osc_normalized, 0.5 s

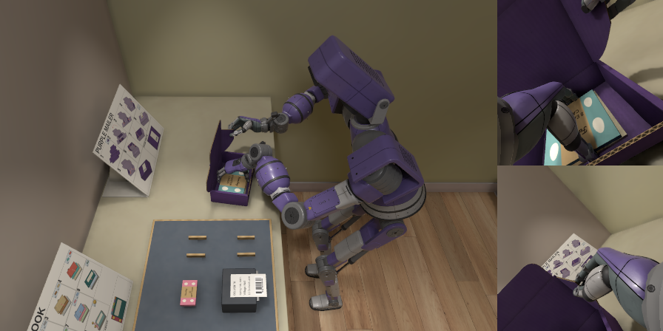R 519 -227 1007, 72 69 -14, 70 -72 5, 0, tips 14 38 125, 21 54 126, 4 53 125, -13 51 122. L 502 -102 860, 2 -1 -100, -99 14 -2, 96, tips 15 13 122, 21 -105 123, 4 -105 125, -13 -106 121. Base. Camera 447 903 2048, 0 -67 -74, -100 -1 1

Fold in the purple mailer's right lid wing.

[-0.110, 0.214, -0.006, -0.003, 0.006, 0.383, 0.62, 0.006, -0.070, 0.000, -0.003, 0.084, -0.004, 0.002, 0.081, 0.004, 0.000, 0.084, -0.004, 0.000, 0.000, 0.000, 0.000, 0.000, 0.000, -0.86, 0.000, 0.000, 0.000, 0.000, 0.000, 0.000, 0.000, 0.000, 0.000, 0.000, 0.000, 0.000, 0.000, 0.000, 0.000]
